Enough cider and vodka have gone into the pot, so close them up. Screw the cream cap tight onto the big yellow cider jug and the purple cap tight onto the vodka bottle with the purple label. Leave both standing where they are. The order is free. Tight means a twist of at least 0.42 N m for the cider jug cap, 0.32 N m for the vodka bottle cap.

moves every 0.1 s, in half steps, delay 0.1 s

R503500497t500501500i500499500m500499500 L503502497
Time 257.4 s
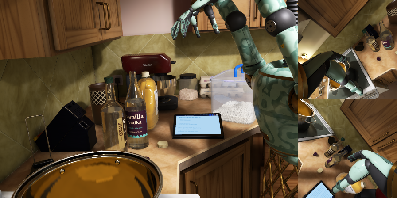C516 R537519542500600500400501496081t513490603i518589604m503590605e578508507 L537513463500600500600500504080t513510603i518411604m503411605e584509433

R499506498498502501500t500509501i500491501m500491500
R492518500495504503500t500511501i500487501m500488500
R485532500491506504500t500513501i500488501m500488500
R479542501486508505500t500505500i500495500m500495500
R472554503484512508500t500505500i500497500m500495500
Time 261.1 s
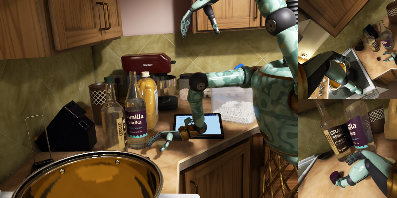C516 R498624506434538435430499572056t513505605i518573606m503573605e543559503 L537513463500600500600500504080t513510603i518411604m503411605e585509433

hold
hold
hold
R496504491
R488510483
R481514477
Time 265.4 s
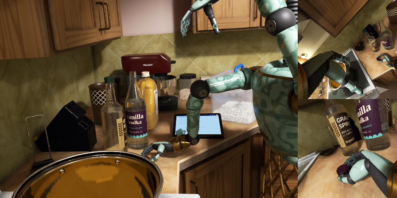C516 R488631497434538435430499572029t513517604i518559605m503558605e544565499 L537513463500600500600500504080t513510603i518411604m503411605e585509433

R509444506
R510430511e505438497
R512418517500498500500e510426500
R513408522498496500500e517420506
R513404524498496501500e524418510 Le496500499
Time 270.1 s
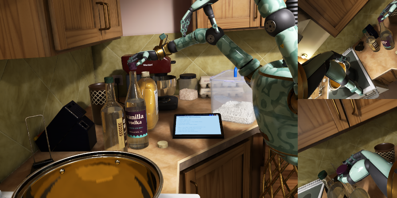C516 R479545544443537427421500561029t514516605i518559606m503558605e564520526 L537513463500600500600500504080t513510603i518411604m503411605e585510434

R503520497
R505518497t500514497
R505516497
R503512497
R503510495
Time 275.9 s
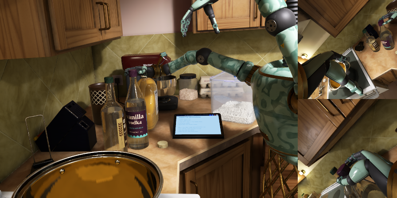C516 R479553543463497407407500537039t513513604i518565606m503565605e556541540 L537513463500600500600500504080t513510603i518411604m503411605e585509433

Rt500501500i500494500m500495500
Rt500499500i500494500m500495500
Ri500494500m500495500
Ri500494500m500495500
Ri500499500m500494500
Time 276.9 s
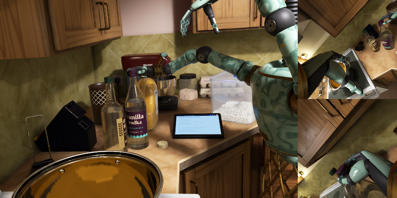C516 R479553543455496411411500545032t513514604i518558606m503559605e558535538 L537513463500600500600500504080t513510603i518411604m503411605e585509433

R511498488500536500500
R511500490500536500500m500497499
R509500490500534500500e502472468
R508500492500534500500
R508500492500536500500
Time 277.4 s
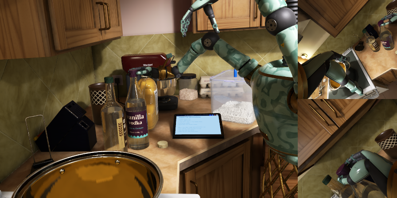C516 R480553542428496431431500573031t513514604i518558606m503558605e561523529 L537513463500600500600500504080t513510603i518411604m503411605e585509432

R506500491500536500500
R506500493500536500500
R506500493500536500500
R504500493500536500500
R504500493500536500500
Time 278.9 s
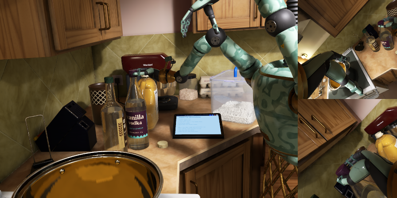C516 R480553541402496478478500598034t514512604i518558606m503558605e560520506 L537513463500600500600500504080t513510603i518411604m503411605e584510434

Rt500497500i500505500m500505500
Rt500495500i500510500m500509500
Rt499497500i500508500m500507500
Rt499500500
Rt499502500
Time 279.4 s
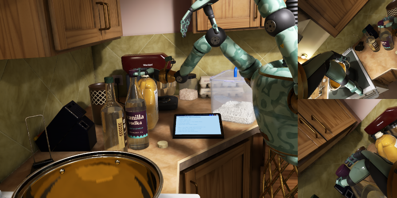C516 R480553541402496478478500598048t513508604i518569606m503568605e560519506 L537513463500600500600500504080t513510603i518411604m503411605e585509434

hold
R502500499t500502500
hold
R504500501500488500500
R505498503500474500500
R507498506500466500500
R504498507500464500500
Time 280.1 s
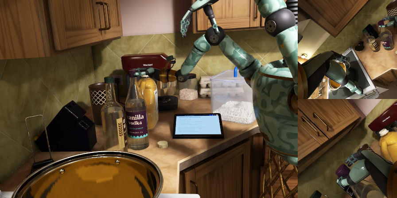C516 R480553542406497466466500594046t513510604i518569606m503568605e561519511 L537513462500600500600500504080t513510603i518411604m503411605e585509434

R503498505500464500500
R500498502502464500500e499518551
R498498500502464500500
R498500500500464500500
R500500502500464500500
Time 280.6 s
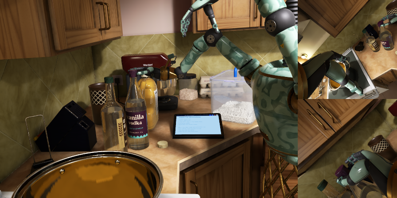C516 R480553543425496434433500575046t513510604i518569606m503568605e562522529 L537513463500600500600500504080t513510603i518411604m503411605e585509433

R500500502500464500500
R498500501500464500500
R496498499500464500500
R495498495500466500500
R494498492500466500500
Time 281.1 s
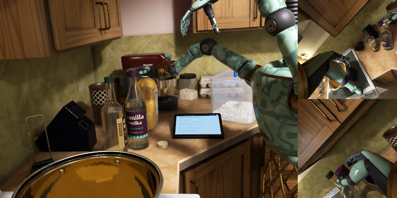C516 R479553543452496412412500548046t513510604i518569606m503568605e559533538 L537513463500600500600500504080t513510603i518411604m503411605e585509433

R498498491502476500500
hold
R505498495500500502500
hold
R507498496
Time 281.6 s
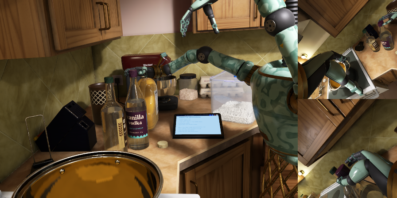C516 R479554542462497408408500538046t513510604i518569606m503568605e557539540 L537513463500600500600500504080t513510603i518411604m503411605e585509433

R506498491
R503498486
R503498488
hold
hold
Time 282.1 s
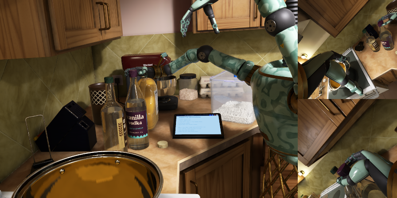C516 R479553541462497408408500538046t513510604i518569606m503568605e557538539 L537513463500600500600500504080t513510603i518411604m503411605e585509433

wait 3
R505498495
hold
hold
Rt500505500i500495500m500495500
hold
Rt500505500m500495500
Rt500504500i500494500m500495500
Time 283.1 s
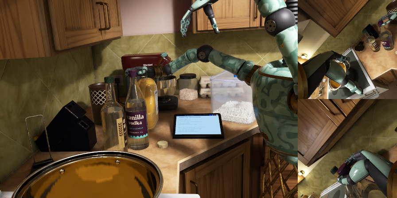C516 R479553541462497408408500538037t513514604i518564606m503564605e557538539 L537513463500600500600500504080t513510603i518411604m503411605e585509433

Rt500501500i500494500m500495500
Rt500499500i500494500m500495500
R505500495t500499500i500498500m500499500
Rt500505499i499497499m500499499
R507498496500506500500t500508499i499497499
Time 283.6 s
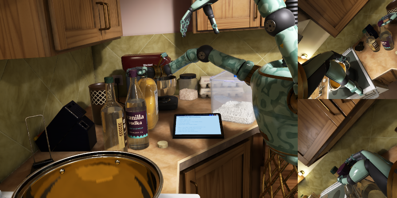C516 R479553541462497408408500538033t513514604i518560606m503560605e557538539 L537513463500600500600500504080t513510603i518411604m503411605e585509433

R510498494500520500500i499496499m500498499
R510498494500532500500i500496499
R510498494500534500500
R510500492500534500500
R510500492500536500500
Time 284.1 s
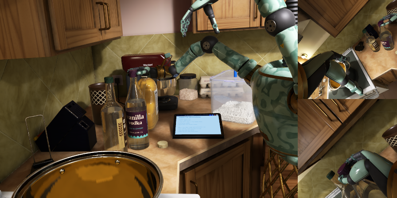C516 R479553541438496421421500562032t512516604i518560605m503560605e562526535 L537513463500600500600500504080t513510603i518411604m503411605e585509433

R510500492502536500500
R508500492502534500500
R506500491500534500500
R506500493500536500500e488488450
R506500493500536500500
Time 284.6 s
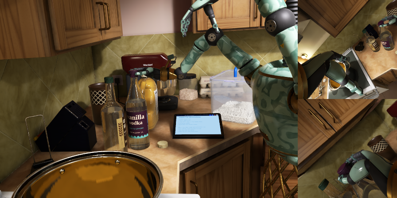C516 R480553540417496444444499583032t513516604i518560605m503560605e563520527 L537513463500600500600500504080t513510603i518411604m503411605e585509433

R506500493500536500500
R506500493500536500500
R506500493500536500500
R506500493498530500500
hold
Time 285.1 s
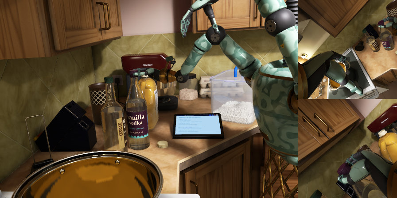C516 R480553540403497475475499597031t513516604i518560605m503560605e561518511 L537513463500600500600500504080t513510603i518411604m503411605e585509433

R503500497500504500500
hold
hold
Rt500503500i500497500m500499500
R504500499t500501500i500499500m500499500
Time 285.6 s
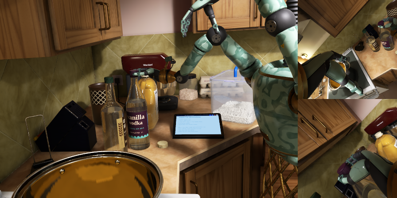C516 R480553540402497479479500598031t513516604i518560605m503560605e561519508 L537513463500600500600500504080t513510603i518411604m503411605e585509434

Rt500499500i500501500m500501500
Rt500498500i500503500m500503500
Rt500497500i500504500m500504500
Rt500495500i500507500m500507500
hold
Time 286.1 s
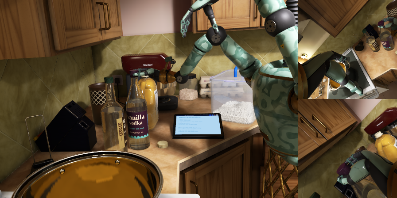C516 R480554540402497479479500598040t513512604i518564606m503565605e561519508 L537513463500600500600500504080t513510603i518411604m503411605e585510434

Rt500498500
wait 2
R503498497
hold
R504498499500494500500
R505498503500480500500
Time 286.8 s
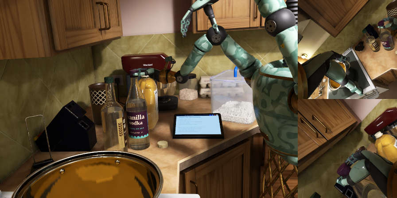C516 R480553540403497478478500598045t513510604i518568606m503568605e561518509 L537513463500600500600500504080t513510603i518411604m503411605e585509434

R505498505500468502500e503502554
R504498507500464502500
R505500505500464500500
R501500502500464500500
R500498500502464500500
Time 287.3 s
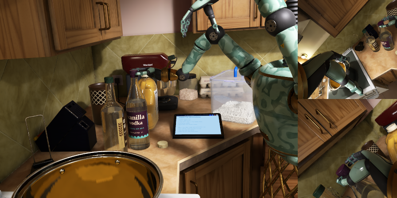C516 R481553541413496450450500587045t513510604i518568606m503568605e563519525 L537513463500600500600500504080t513510603i518411604m503411605e585509433

R498498500502464500500
R498500501500464500500
R498500501500464500500
R498498501500464500500
R496498499500466500500
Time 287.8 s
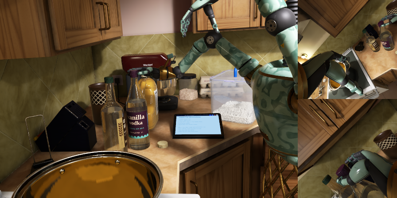C516 R480553542436496424424500565045t513510604i518568606m503568605e563526537 L537513463500600500600500504080t513510603i518411604m503411605e585509433

R497498497502466500500
R495498495502464500500
R498500493500470500500
R502500492500484500500
hold
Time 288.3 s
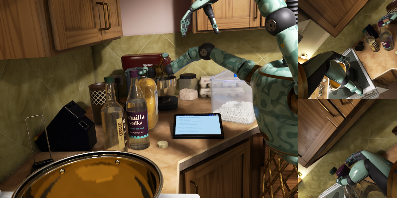C516 R479554541461497408408500539045t513510604i518568606m503568605e558538541 L537513463500600500600500504080t513510603i518411604m503411605e585509433

hold
hold
hold
R507500496
R508500494
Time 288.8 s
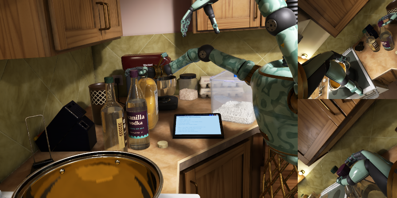C516 R479553541462497408408500538045t513510604i518568606m503568605e558537541 L537513463500600500600500504080t513510603i518411604m503411605e585509433

R508500494
hold
hold
Rt500505500i500496500m500496500
Rt500506500i500495500m500495500
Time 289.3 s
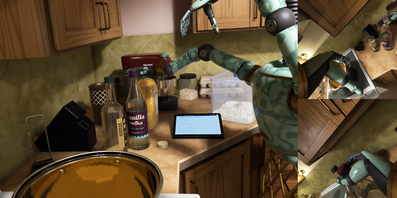C516 R480554540462497408408500538044t513511605i518567606m503568605e559537541 L537513463500600500600500504080t513510603i518411604m503411605e585509433

Ri500495500m500495500
Rt499505500i500494500m500495500
Rt499501500i500494500m500495500
Rt500499500i500494500m500495500
Ri500499500m500497500
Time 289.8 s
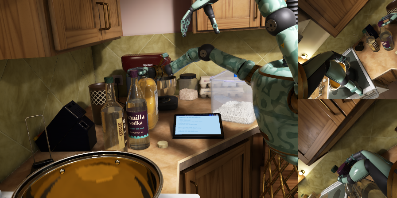C516 R480554541462497408408500538033t513515605i518560606m503561605e559537541 L537513463500600500600500504080t513510603i518411604m503411605e585509433

Rt500505499i499497499m500500499
R505498495500504500500t500508499i499497499
R507498496500516500500t500509499m500500499
R510498494500528500500i500497499m500498500
R510498494500534500500t500507499i500496499m500498500
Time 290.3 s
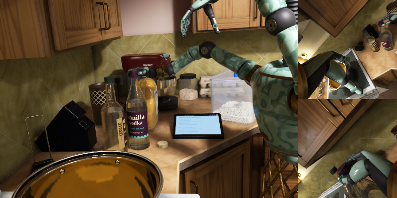C516 R480553540451496413413500549032t513516604i518560605m503561605e561531539 L537513463500600500600500504080t513510603i518411604m503411605e585509433

R508500494500536500500t500506499
R508500492500536500500
R510500492500534500500
R508500492502534500500
R508498492502536500500
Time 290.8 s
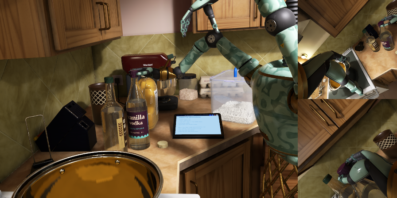C516 R480554540425496434434500575031t513516604i518560605m503561605e565522533 L537513463500600500600500504080t513510603i518411604m503411605e585509433

R506498493500536500500e487486451
R506500493500536500500
R506500493500536500500
R506500493500536500500
R506500493500536500500
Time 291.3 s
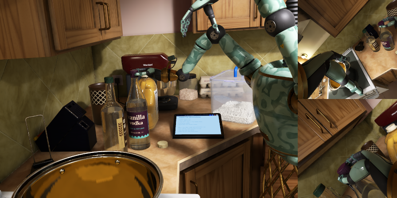C516 R481554540407497464464499593031t513516604i518560605m503561605e563518518 L537513463500600500600500504080t513510603i518411604m503411605e584510434

R506500493500532500500
R503500495500520500500
hold
hold
hold
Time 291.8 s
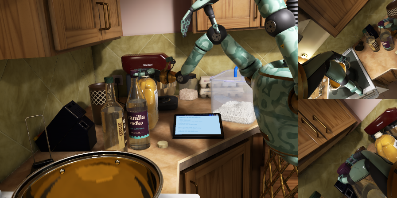C516 R481554539402497479479500598031t513516604i518560605m503561605e562518510 L537513463500600500600500504080t513510603i518411604m503411605e584510434

Rt500504500i500497500
R504500499t500501500i500499500m500499500
Rt500499500i500501500m500501500
Rt500498500i500502500m500503500
Rt500497500i500504500m500504500
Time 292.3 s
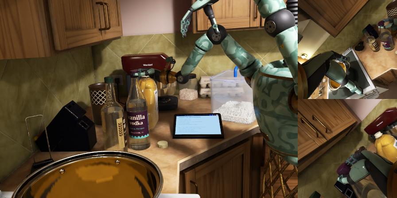C516 R481554540402497478478500598034t513514605i518561605m503561605e562518511 L537513463500600500600500504080t513510603i518411604m503411605e584510434

Rt500496500i500505500m500505500
Rt499496500i500506500m500506500
Rt499498500m500504500
Ri500503500
hold
hold
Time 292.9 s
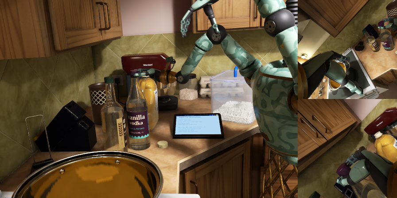C516 R481554540402497479479500598045t512510605i518568606m503568605e562518510 L537513463500600500600500504080t513510603i518411604m503411605e584510434

hold
R504498499500498500500
R504498501500486500500
R505498503500472502500
R505500505500464502500
R504500507500464500500
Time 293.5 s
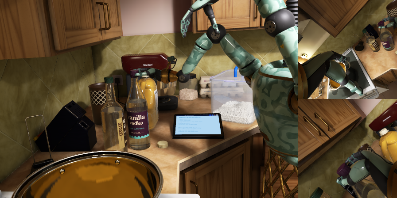C516 R481554540408496461461500592045t512510605i518568606m503568605e564518520 L537513463500600500600500504080t513510603i518411604m503411605e584510434

R503498505500464500500e507514555
R500498502500464500500
R498500500500464500500
R498500500502464500500
R500498502502464500500
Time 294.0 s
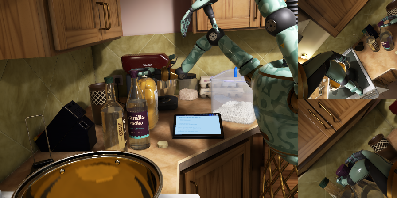C516 R481554541426496433433500574045t512510605i518568606m503568605e566522535 L537513463500600500600500504080t513510603i518411604m503411605e585509433

R500498502500464500500
R498500500500464500500
R495498497502464500500
R493498494502464500500
R496500493500468500500
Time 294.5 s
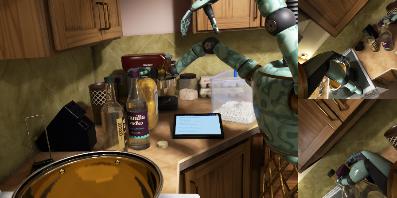C516 R480554541454497411411499546045t512510605i518568606m503568605e562533541 L537513463500600500600500504080t513510603i518411604m503411605e585509433

R500500492500480500500
hold
R507496496
hold
hold
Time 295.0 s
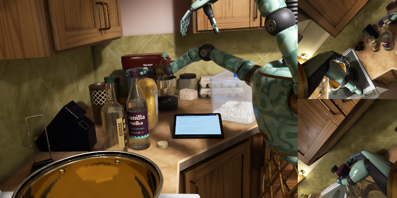C516 R480554541462497408408500538045t512510605i518568606m503568605e560537542 L537513463500600500600500504080t513510603i518411604m503411605e585509433

hold
Rt500506500i500495500m500495500
hold
Ri500495500m500495500
Rt500499500i500494500m500495500
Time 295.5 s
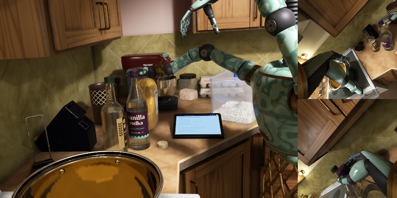C516 R480554541462497408408500538037t512514605i518564606m503564605e560537542 L537513463500600500600500504080t513510603i518411604m503411605e585509433

Rt500499500i500494500m500495500
Ri500494500m500495500
Ri500494500m500495500
Ri500499500m500495500
Rt500504499i500498499m500499499
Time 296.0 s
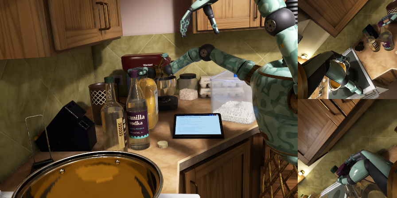C516 R479554541462497408408500538033t512512605i518557606m503557606e560537542 L537513463500600500600500504080t513510603i518411604m503411605e585509433

Rt501508499i500496499
R508498494500508500500
R512498493500524500500i499495499m500498499
R514498493500532500500
R513500491500534500500
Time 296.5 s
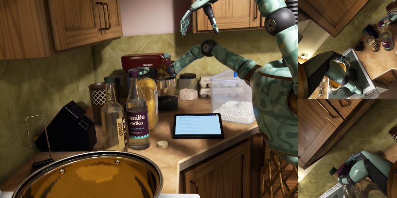C516 R480554541451496413413500549031t513514604i518558606m503559605e562532541 L537513463500600500600500504080t513510603i518411604m503411605e585509433

R511500490500536500500
R508500492500536500500
R506500491500534500500
R506500491500534498500
R506500491500536498500
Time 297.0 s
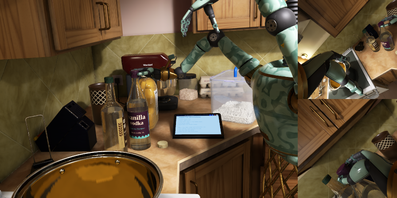C516 R481554540423496437437500577031t513514604i517558606m503558605e567521535 L537513463500600500600500504080t513510603i518411604m503411605e585509433

R506500491500536500500
R506500493500536500500
R504500493500536500500
R504500493500536500500t499506500i500495499
R504500493500536500500
